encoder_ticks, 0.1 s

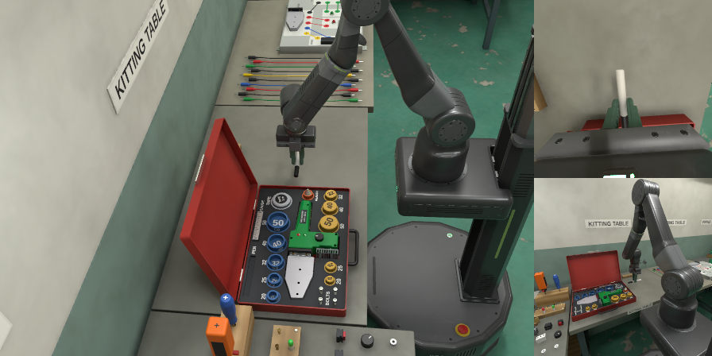R joints -8 39 106 -1 34 -82, 465 -11 71, 1 0 -100, -100 0 -1, 13. Torso joints 435. Base. Camera 313 1118 1191, 15 -68 -72, -99 -12 -9
1958,2496,3255,2042,2437,1120,13,435,0,0,2048

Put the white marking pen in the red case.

1888,2483,3226,2044,2480,1188,8,435,0,0,2048
